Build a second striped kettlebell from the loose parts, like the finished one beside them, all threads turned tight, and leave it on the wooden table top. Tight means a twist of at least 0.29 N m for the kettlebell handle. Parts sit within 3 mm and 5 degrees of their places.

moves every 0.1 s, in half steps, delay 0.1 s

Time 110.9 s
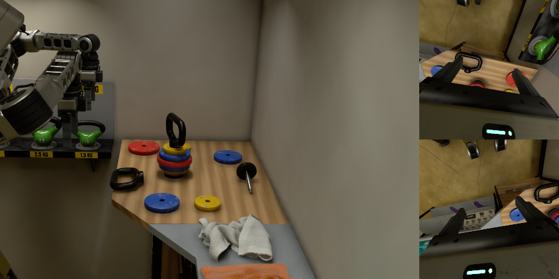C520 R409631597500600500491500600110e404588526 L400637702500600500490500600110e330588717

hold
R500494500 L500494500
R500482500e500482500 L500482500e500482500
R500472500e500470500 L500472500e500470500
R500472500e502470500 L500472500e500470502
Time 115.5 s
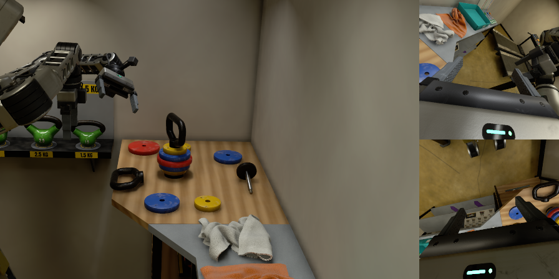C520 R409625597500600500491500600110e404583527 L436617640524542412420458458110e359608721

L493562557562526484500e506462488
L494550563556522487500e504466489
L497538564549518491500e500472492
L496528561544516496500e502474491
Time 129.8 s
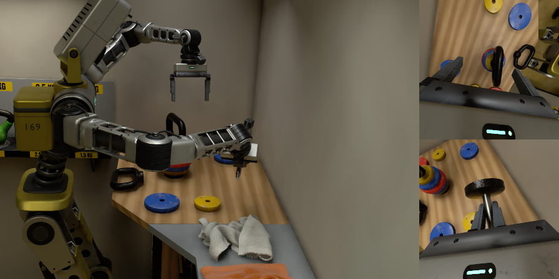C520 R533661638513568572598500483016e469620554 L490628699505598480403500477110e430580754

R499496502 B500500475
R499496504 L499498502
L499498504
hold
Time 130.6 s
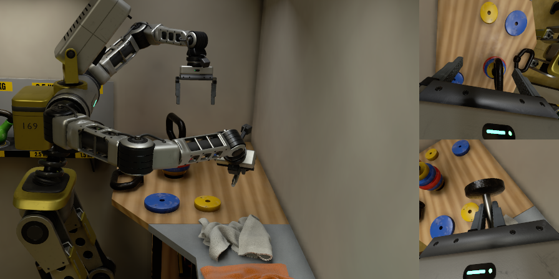C520 R532661627519568571597500475016e461620548 L494627690503598479401500485110e439580750

R498502511495494487500
R499508521487488472500
R498510525484484469500
R497508523484484469500
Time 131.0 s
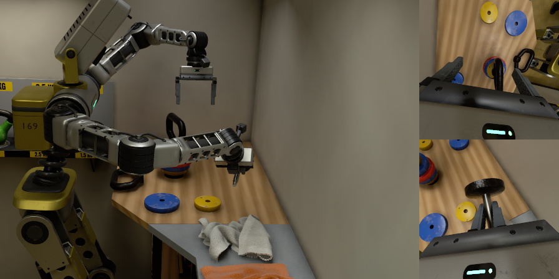C520 R532663630524570567597485481016e462620548 L494627690503598479401500485110e439580750

R497508523483486469500
R499508523483486471500
R500508525483484471500
R498508525481484472500
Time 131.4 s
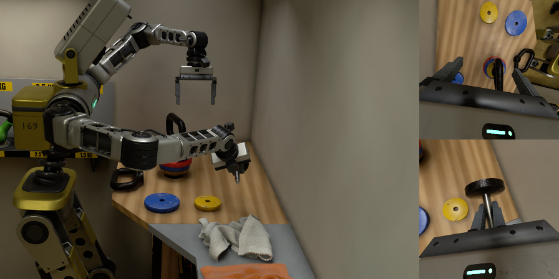C520 R532665635532573561592462496016e463618550 L494627690503598479401500485110e439580750

R497508523481484474500
R497508523481484474500
R497508523480484474500
R497508523480484474500
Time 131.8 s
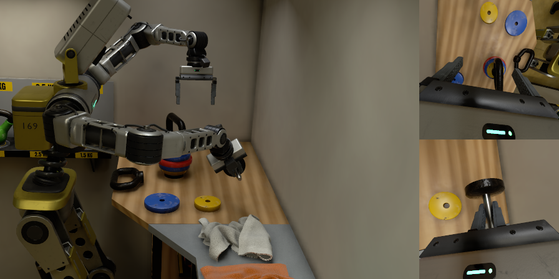C520 R531668641541574553582444515016e466616554 L494627690503598479401500485110e439580750

R497508523480484474500
R497508523478484474500e515486527
R497508523478484474500e516484531
R499508523478484476500e516494531
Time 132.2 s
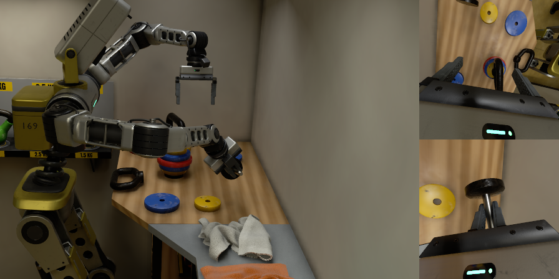C520 R531671646550574546566434535016e469613559 L494627690503598479401500485110e439579750

R497508523476484477500
R497508523476484477500
R497508523476486477500
R497508523475486479500
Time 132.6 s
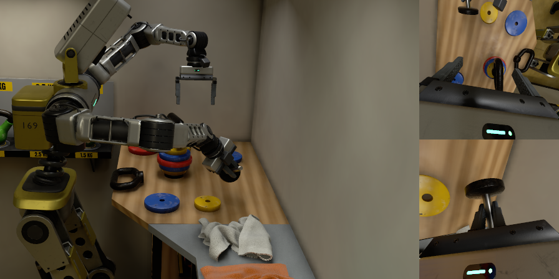C520 R531674651558572538549432555016e472612566 L494627690503598479401500485110e439579750

R497508523475484479500
R499506521475484479500
R497508521473486480500
R497508523473486480500
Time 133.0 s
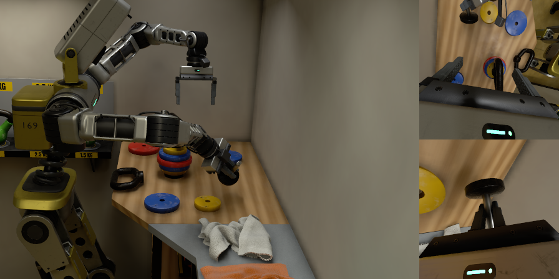C520 R531676656565569531530439573016e475612574 L494627690503598479401500485110e439579750

R497510523471486480500
R499510521471486482500e508492552
R499510521471486482500e506492552
R499510521471488482500e504494552
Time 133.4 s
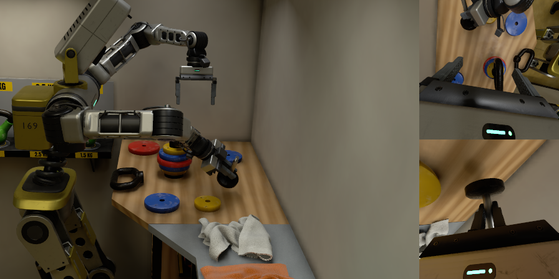C520 R531679661572565523514454588016e477611585 L494627690503598479401500485110e439579750

R498512519469488483500e503498555
R498514517469488483500
R497518513470488484500
R497522507468488485500
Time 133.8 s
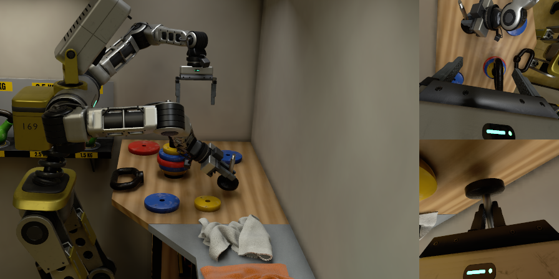C520 R530683666579559515500475597016e477611596 L494627690503598479401500485110e439580750

R500522502468488485500
R500522500470490486500
R500512498482494492500
hold
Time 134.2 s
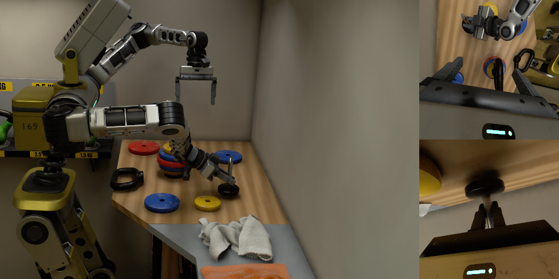C520 R531689666584554509490499600016e477613605 L494627690503598479401500485110e439580750

R498496499500500498500
R498496500
hold
hold
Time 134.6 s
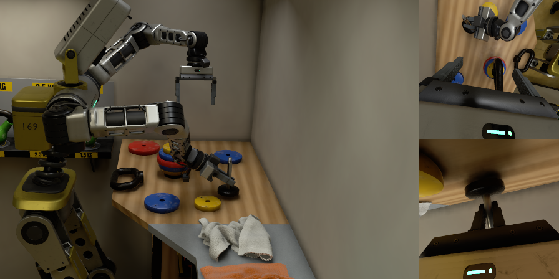C520 R531689666584553508490500600016e476614606 L494627690503598479401500485110e439580750

hold
R498500499499500494500
R496504499498500490500
R496508501
R498510500
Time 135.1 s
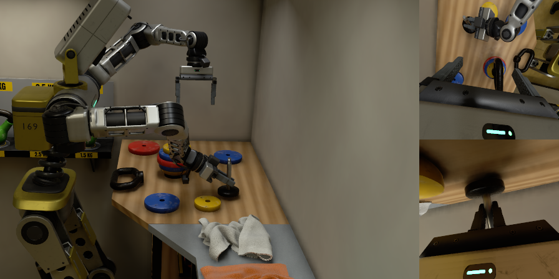C520 R530690666586550508490501599016e476615607 L494627690503598479401500485110e439580750

R498512500
R498512500500500500534
R500506500
hold
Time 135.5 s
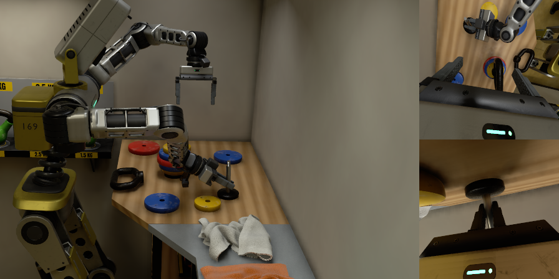C520 R530692666587549508490501600016e476617608 L494627690503598479401500485110e439580750

hold
hold
hold
hold
R479484499
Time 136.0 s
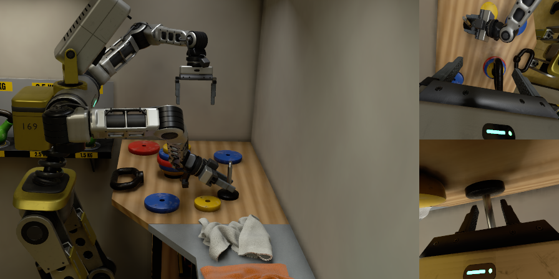C520 R530693666587549508490501600050e476618608 L494627690503598479401500485110e439580750

R458466495500502500511
R444456490501506506500
R440456481503512514517
R444464462503516520500
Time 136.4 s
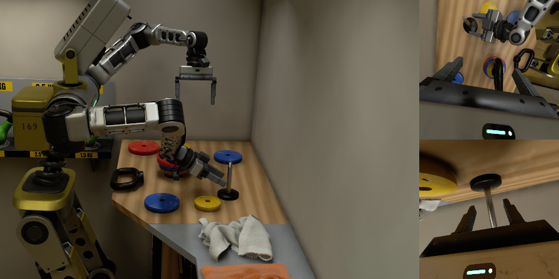C520 R521685665585552506493500600074e476612606 L494627690503598479401500485110e439580750

R449476442502520524517
R459488429502524526500
R466502426502524524515
R476528440501524522500
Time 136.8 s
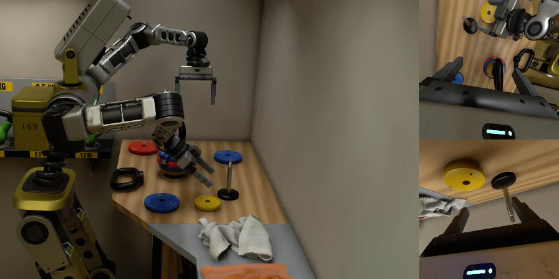C520 R510681652575566494509498600108e476604597 L494627690503598479401500485110e439580750

R483546463500522518500
R492534481499514513500
hold
R500500500
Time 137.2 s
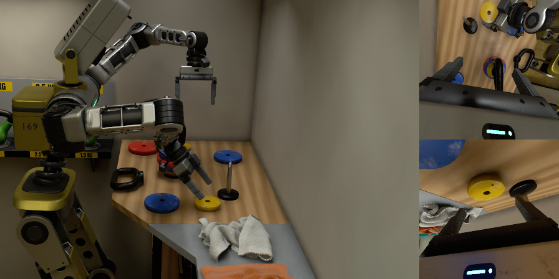C520 R507688644565575485522500598110e477607592 L494627690503598479401500485110e439580750

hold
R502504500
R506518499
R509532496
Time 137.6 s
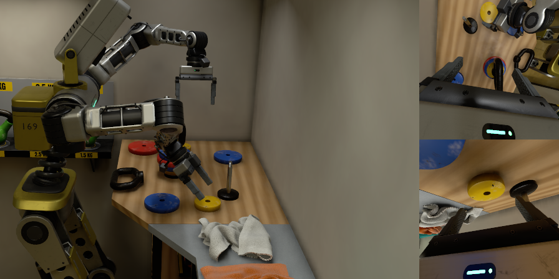C520 R507688644565575485522500598110e477607592 L494627690503598479401500485110e439580750

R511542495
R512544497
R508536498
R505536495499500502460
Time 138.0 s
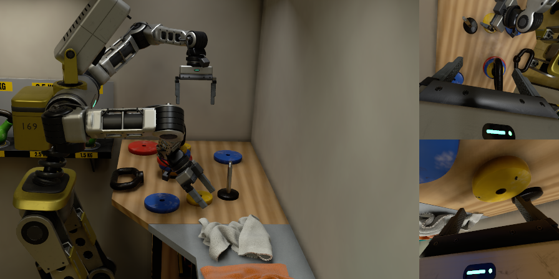C520 R510695644566574486521499598110e477612593 L493627690503598479401500485110e439580750

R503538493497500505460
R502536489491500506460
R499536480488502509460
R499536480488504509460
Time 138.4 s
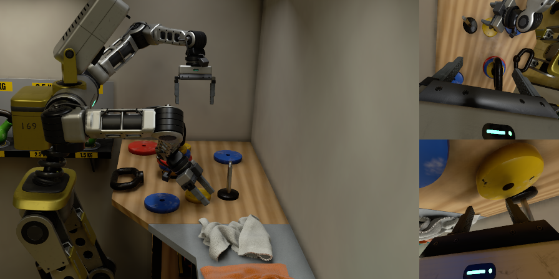C520 R510695647569572491519494598058e477614593 L493627691504598479401500485110e439580750

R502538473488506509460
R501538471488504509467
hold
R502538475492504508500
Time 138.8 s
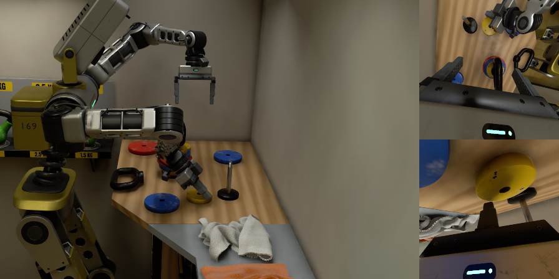C520 R510695646568572490519496598000e477613594 L493627691504598479401501485110e439580750

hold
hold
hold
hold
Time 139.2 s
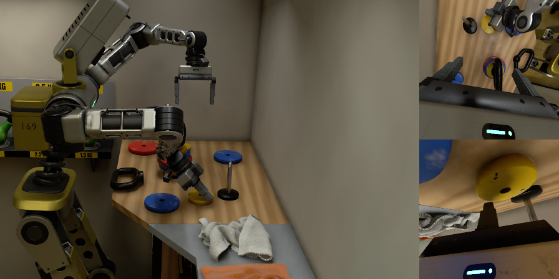C520 R511695644569571487521498598000e477613593 L493627690504598479401500485110e439580750

R494516491
R492492494496502511537
R487464505
R480438527501500504540
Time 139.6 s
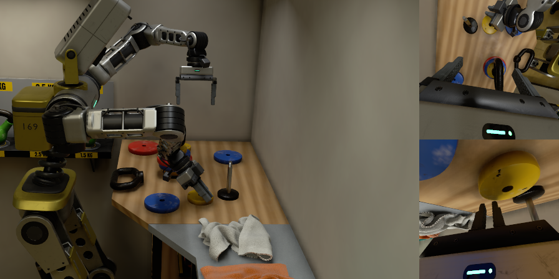C520 R510694644566574486522500598030e477612593 L494628690503598479401500485110e439580750

R467440543500500502540
R460458550498500500540
R467496543498500500533
R480528527500500500500
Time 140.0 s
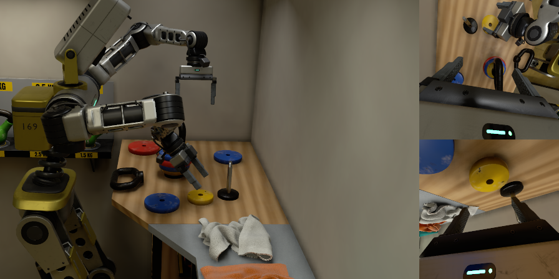C520 R503683653565574486521500598108e476606598 L494627690503598479401500485110e439580750

R491528512
hold
hold
hold
R504520499
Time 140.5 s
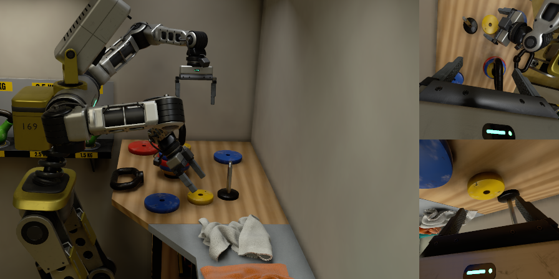C520 R501687656565574485522500598110e476609603 L494627690503598479401500485110e439580750

R506538499
R507546496
R510544498
R508538498
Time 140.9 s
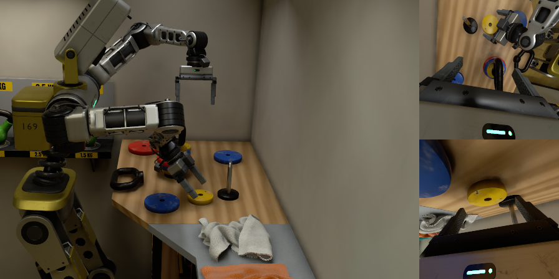C520 R502694655565574485522500598110e477613604 L494627690503598479401500485110e439580750

R506526499
R504514499
hold
hold
